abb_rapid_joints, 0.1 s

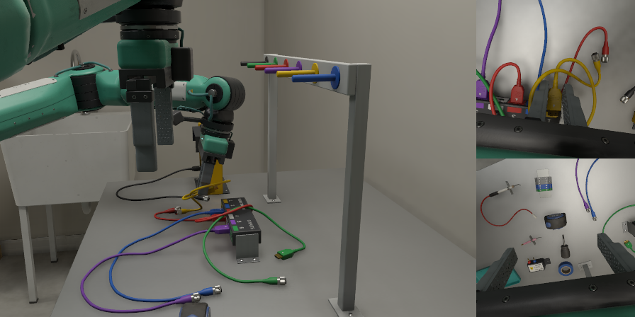R joints 111 10 -79 82 -71 107 -104, 545 37 281, 0 0 -100, 0 100 0, 110. L joints 109 60 -107 90 -73 101 -142, 564 428 93, -24 -2 -97, -15 99 2, 19. Torso joints 523. Camera 639 -449 400, 0 96 -27, 100 -1 -1
T_ROB_R: MoveAbsJ [111.2,10.4,-79.2,81.9,-70.7,106.7,-103.7], vmax, fine, tool0;
T_ROB_R: g_MoveTo 110.0;
T_ROB_L: MoveAbsJ [109.2,60.3,-107.2,90.0,-73.0,101.2,-142.3], vmax, fine, tool0;
T_ROB_L: g_MoveTo 19.1;
Set_torso [522.6];

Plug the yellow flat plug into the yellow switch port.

T_ROB_R: MoveAbsJ [111.2,10.4,-79.2,81.8,-70.7,106.7,-103.7], vmax, fine, tool0;
T_ROB_L: MoveAbsJ [108.6,59.9,-107.3,88.9,-72.2,101.9,-143.5], vmax, fine, tool0;
T_ROB_L: g_MoveTo 9.1;
